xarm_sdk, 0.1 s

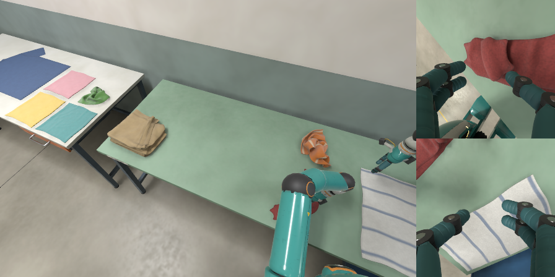R 557 -332 1016, 0 1 -100, 58 -82 -1, 42, tips 0 -30 145, 12 29 146, -12 29 146. L 429 16 878, -13 51 -85, 20 -83 -53, 52, tips 0 35 145, 12 -34 147, -12 -34 147. Base. Camera 148 422 1786, 59 2 -81, 2 -100 -1
right.set_servo_cartesian([556.9, -331.6, 1016.5, -179.5, -0.6, 35.3])
right.set_gripper_position(283)
right.move_thumb(0.0, -30.0, 145.4)
right.move_index(11.5, 29.2, 146.3)
right.move_middle(-11.5, 29.2, 146.3)
left.set_servo_cartesian([428.5, 16.1, 877.6, -148.2, 0.3, 13.6])
left.set_gripper_position(352)
left.move_thumb(0.0, 35.4, 145.3)
left.move_index(11.5, -34.0, 146.6)
left.move_middle(-11.5, -33.8, 146.7)
base.move(0.0, 0.0, 0.0)

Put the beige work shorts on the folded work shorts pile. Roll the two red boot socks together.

right.set_servo_cartesian([556.9, -331.4, 1016.7, -179.5, -0.6, 35.3])
right.set_gripper_position(284)
right.move_thumb(0.0, -29.9, 145.4)
right.move_index(11.5, 29.2, 146.4)
right.move_middle(-11.5, 29.3, 146.3)
left.set_servo_cartesian([427.5, 22.7, 879.3, -157.5, 0.5, 13.8])
left.set_gripper_position(355)
left.move_thumb(0.0, 35.5, 145.3)
left.move_index(11.5, -34.1, 146.6)
left.move_middle(-11.5, -34.1, 146.7)
